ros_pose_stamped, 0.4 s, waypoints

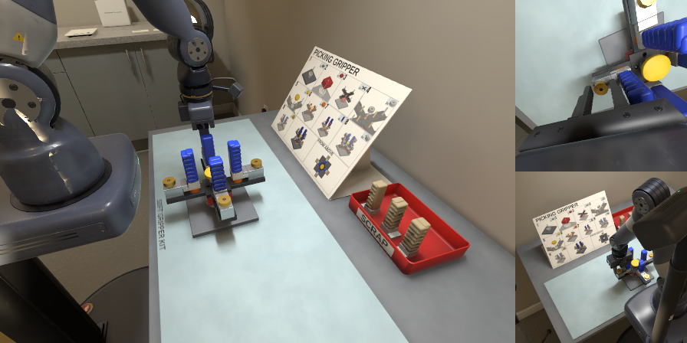R 336 85 130, 0 0 -100, -6 -100 0, 33. Base. Camera 293 -478 466, 23 76 -61, 95 -31 -3
pose: {position: {x: 0.3356, y: 0.0853, z: 0.1297}, orientation: {x: -1.000, y: 0.031, z: 0.000, w: 0.000}}
gripper: {position: 0.0331}
base: {forward: 0.0000, left: 0.0000, turn_left: 0.000}

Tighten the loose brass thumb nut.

pose: {position: {x: 0.3350, y: 0.0859, z: 0.1305}, orientation: {x: -1.000, y: -0.018, z: -0.003, w: 0.003}}
base: {forward: 0.0003, left: 0.0000, turn_left: 0.000}
